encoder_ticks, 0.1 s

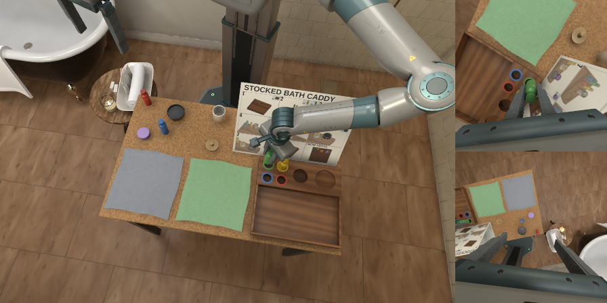R joints 110 38 -87 116 -69 96 -100, 499 -153 1302, 0 0 -100, 0 -100 0, 128. L joints 83 65 -120 125 65 -63 39, 417 355 920, 0 -1 -100, -48 -88 1, 29. Torso joints 871. Base. Camera 824 390 1858, -34 -17 -92, -49 87 2
3304,2479,1055,3368,1265,3145,908,128,2997,2784,678,3473,2784,1334,2489,29,871,0,0,2048

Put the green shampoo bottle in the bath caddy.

3303,2479,1055,3368,1265,3145,907,128,2990,2793,673,3464,2778,1343,2465,19,871,0,0,2048
